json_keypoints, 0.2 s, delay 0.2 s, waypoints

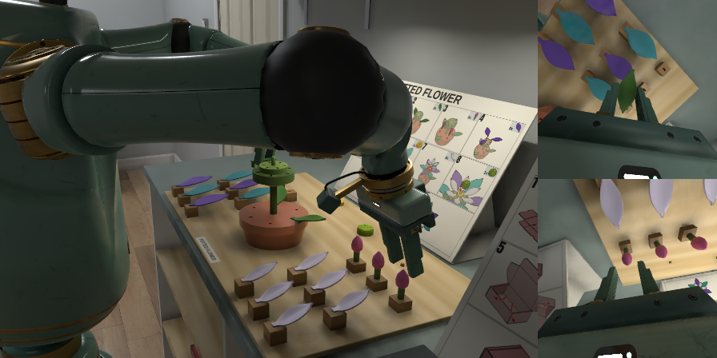R 513 -289 88, 30 0 -95, -1 100 0, 36. L 492 219 104, -12 23 -97, 86 50 1, 29. Base. Camera 97 -823 434, 34 88 -32, 93 -36 -1
{"right": {"points": [476.9, -289.1, 202.4, 512.9, -316.8, 87.9, 512.3, -261.2, 87.7]}, "left": {"points": [505.9, 192.2, 219.9, 513.2, 231.6, 104.2, 470.6, 206.9, 103.6]}, "base": [0.0, 0.0, 0.000]}

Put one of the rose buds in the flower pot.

{"right": {"points": [473.9, -287.4, 176.2, 509.9, -315.1, 61.7, 509.3, -259.5, 61.6]}, "left": {"points": [435.8, 134.8, 222.2, 466.1, 155.5, 105.9, 425.3, 169.8, 105.8]}, "base": [0.2, 0.2, 0.000]}
